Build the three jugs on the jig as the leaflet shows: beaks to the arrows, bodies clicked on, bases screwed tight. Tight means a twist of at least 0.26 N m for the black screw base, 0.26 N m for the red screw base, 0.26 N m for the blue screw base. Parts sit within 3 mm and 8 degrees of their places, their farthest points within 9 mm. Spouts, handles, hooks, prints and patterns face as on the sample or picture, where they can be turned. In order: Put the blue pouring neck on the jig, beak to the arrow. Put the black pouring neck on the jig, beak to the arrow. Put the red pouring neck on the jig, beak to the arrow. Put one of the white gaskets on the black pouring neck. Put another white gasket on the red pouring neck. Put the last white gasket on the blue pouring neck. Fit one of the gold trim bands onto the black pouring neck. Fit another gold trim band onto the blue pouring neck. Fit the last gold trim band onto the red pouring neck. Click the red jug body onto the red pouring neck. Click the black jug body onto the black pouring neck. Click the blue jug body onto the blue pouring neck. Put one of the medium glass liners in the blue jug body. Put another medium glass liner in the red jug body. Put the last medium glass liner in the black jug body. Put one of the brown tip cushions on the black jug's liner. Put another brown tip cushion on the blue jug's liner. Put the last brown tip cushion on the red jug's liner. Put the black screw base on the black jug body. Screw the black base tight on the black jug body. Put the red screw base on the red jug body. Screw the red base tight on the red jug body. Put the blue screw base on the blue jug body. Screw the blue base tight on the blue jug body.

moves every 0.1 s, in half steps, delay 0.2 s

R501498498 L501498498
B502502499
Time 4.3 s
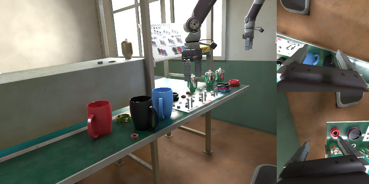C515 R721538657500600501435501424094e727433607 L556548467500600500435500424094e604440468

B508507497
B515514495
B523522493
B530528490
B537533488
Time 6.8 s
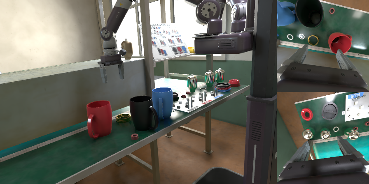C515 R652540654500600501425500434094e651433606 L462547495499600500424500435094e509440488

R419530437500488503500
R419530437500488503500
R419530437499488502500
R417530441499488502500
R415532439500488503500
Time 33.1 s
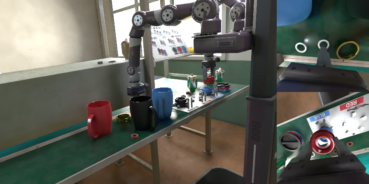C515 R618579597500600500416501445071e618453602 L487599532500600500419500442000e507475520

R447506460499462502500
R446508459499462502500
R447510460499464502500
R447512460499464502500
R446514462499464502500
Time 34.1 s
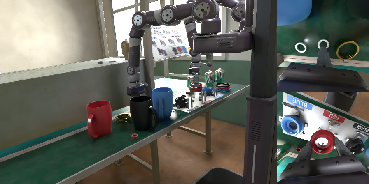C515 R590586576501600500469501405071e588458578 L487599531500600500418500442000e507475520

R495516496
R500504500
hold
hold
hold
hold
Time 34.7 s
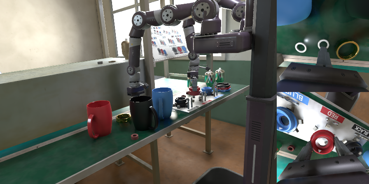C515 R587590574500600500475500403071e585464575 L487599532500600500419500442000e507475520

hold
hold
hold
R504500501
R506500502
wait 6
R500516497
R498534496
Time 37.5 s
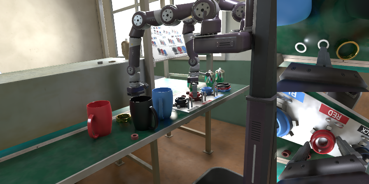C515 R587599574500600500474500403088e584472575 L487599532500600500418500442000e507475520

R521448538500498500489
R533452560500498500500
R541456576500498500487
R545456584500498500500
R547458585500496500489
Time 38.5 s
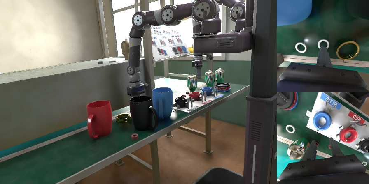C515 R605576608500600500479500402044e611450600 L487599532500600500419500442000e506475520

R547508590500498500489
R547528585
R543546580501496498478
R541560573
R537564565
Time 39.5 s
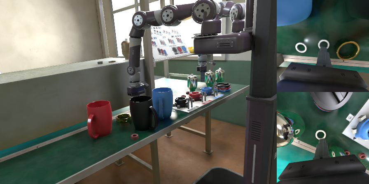C515 R624596645499600499483499401000e631475617 L488599532500600500418500442000e506475520

hold
hold
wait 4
R500498497
R498498496
hold
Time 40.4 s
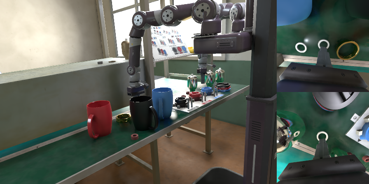C515 R624599645500600500483500401000e631478617 L488599532500600500418500442000e507475520

hold
hold
L500522497
L498544496
R501498498 L498550496
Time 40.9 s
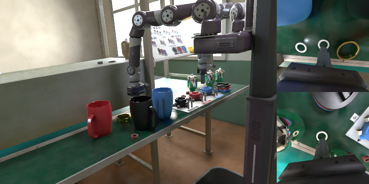C515 R624598645500600500483500401000e631478617 L487601532500600500418500442000e506477520

L498542496500500500500
L500532497
L500522500
L500510500
L501502498
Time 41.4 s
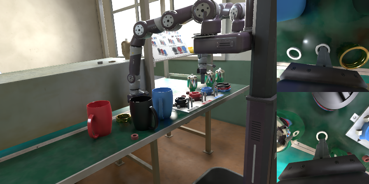C515 R624598645500600500483500401000e631478617 L487611531500600500418500442000e507487519

hold
hold
L501502498500500500510
L501502498500500500507
hold
hold
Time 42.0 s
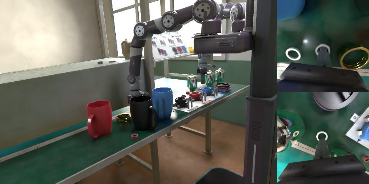C515 R624598645500600500483500401000e631478617 L487612531500600500418500442009e507489519

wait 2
L501496498
L501484498
L503458500
L506428499
L513408502
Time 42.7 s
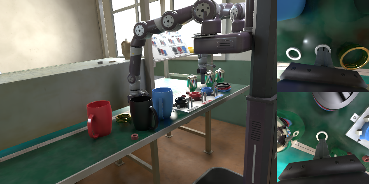C515 R624599645500600500483500401000e631478617 L487610531500600500419500442004e507487519

L528400506
L543398510
L553400512
L553408512
L552420511
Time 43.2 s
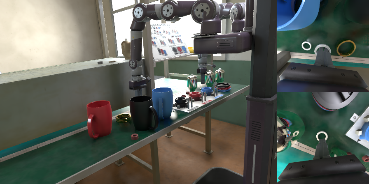C515 R624598645500600500483500401000e631478617 L494585533499600500419500442004e511457523

L544436511
L537456508
L543476510
L558490513
L577496520
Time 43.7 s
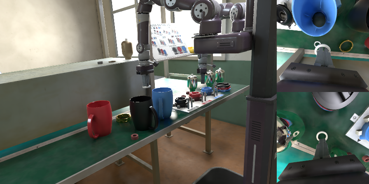C515 R624599645500600500483500401000e631478617 L506568536499600500419500442004e520442526

L594496525
L598498523
L587498520
L567500517
L546500512
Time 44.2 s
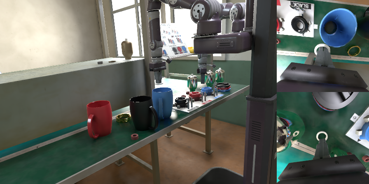C515 R624599645500600500483500401000e631478617 L528567542499600500418499442004e534441538

L541510508
L546528509
L558548513
L570562517
L570566517
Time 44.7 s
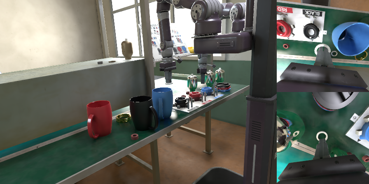C515 R624598645500600500483500401000e631478617 L541570546500600500419500442004e542443544

L559564511
L540554507
L520542503
L507526500
L501512498
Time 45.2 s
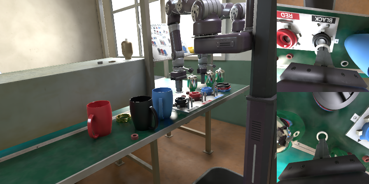C515 R624599645499600500483500401000e631478617 L557587550500600499418499442004e555460555

hold
hold
hold
hold
hold
hold
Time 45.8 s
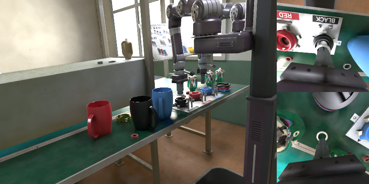C515 R624599645500600500483500401000e631478617 L558591550500600500418500442004e556464556

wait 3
L501516496
L502534494
L501536496
L501528496
L501522498
L500516500
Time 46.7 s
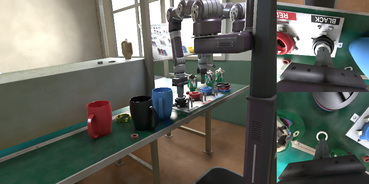C515 R624599645500600500483500401000e631478617 L558596550500600500418500442004e556470556

L500508497
L500502497
hold
hold
L500498500500500500495
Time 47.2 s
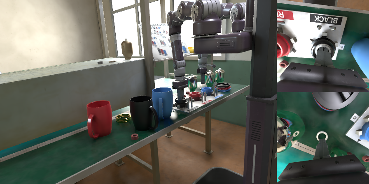C515 R624599645500600500483500401000e631478617 L558600550500600500418500442004e556474557

hold
L500498497
hold
L500496497
L500480497
L497462498
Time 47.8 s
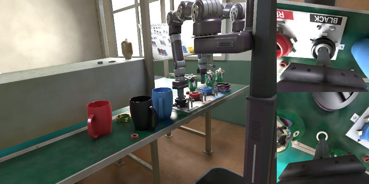C515 R624599645500600500483500401000e631478617 L558600550500600500418500442000e556474557

L481454498500494500500
L458456499500486500500
L428468499500478500500
L407482501500472500500
L397492501499468502500
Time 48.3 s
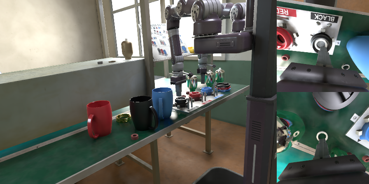C515 R624599645499600500483500401000e631478617 L552591550500600500423500437000e548463553

L396496499499466502500
L397498501500466500500
L399502502500468500500
L400512500500468500500
L404522498502470501500
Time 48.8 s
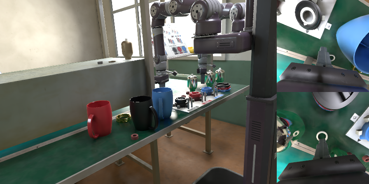C515 R624599645500600500483500401000e631478617 L527589551500600500442500418000e531462544

L420534497500474503500
L442542497499482502500
L466540499499488502500
L486532499
L498518499
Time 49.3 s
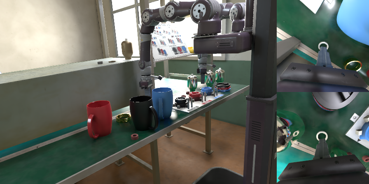C515 R624598645500600500483500401000e631478617 L503597551501600499465500406000e518474535

L501504498502500501500
hold
hold
hold
hold
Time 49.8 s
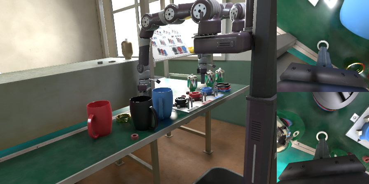C515 R624599645500600500483500401000e631478617 L502600551500600500466500406000e518477535

hold
hold
hold
L501500498
hold
hold
L501498498
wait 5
L498520499
L496540499
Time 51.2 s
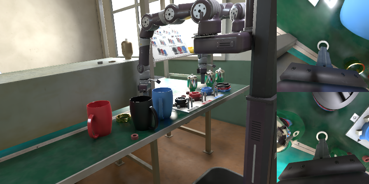C515 R624599645500600500483500401000e631478617 L502600551500600500466500406000e518477535

L497542498
L497536498
L500528497
L500520497
L501510498
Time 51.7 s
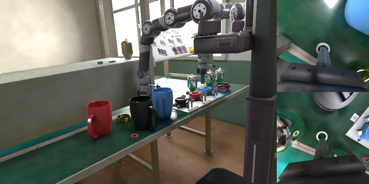C515 R624599645500600500483500401000e631478617 L502611551500600500466500406000e519488535

hold
hold
L501502498500500500510
L501502498500500500507
hold
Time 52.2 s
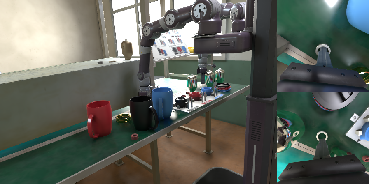C515 R624599645500600500483500401000e631478617 L502612551500600500466500406000e519489534

hold
hold
L501490498
L504478498
L519462502500502500500
L540456507
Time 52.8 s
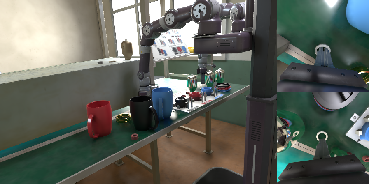C515 R624599645500600500483500401000e631478617 L502610551500600500466500406004e519486535

L564458515500504500500
L584462521500506500500
L593466522
L595468523500504497500
L595468523500506497500
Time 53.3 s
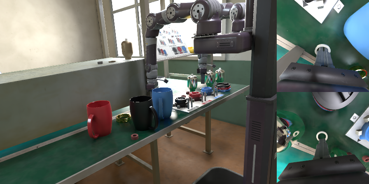C515 R624599645500600500483500401000e631478617 L517600555499600500463500407004e525476542

L595468523500506500500
L595470526500506500500
L595476526500506500500
L597482527500506500500
L596484529500506500500
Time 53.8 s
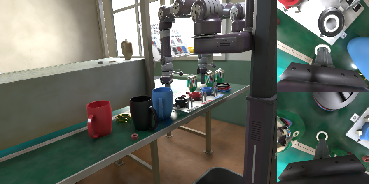C515 R624599645500600500483500401000e631478617 L545592562500600500458500409004e549465554

L596484529498506499500
L594484531500506500500
L596486532500506500500
L593488529500506500500
L582494527
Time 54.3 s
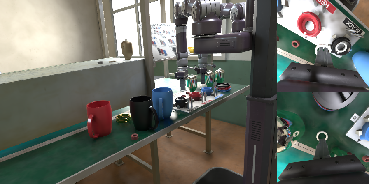C515 R624599645500600500483500401000e631478617 L569588569500600500453500411004e567462558

L569504521500504500500
L543516512
L521520506
L507514500
hold
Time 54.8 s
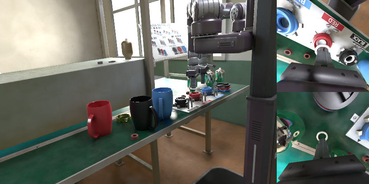C515 R624599645499600500483500401000e630478617 L586590574500600499450499413004e584464558

hold
hold
hold
hold
hold
L501516498
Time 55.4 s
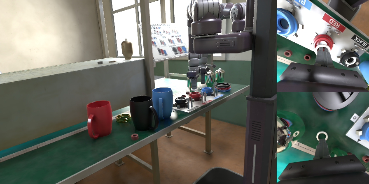C515 R624599645500600500483500401000e631478617 L587591575500600500450500413004e585466558

L504532498
L502534497
L501526496
L500520497
L501516498
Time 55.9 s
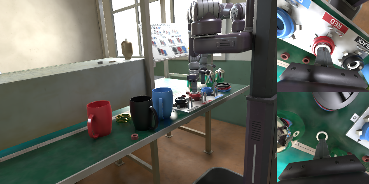C515 R624599645500600500483500401000e631478617 L587597575500600500451500413004e586471559

L501508498
L500502497
hold
hold
L500498497500500500495
hold
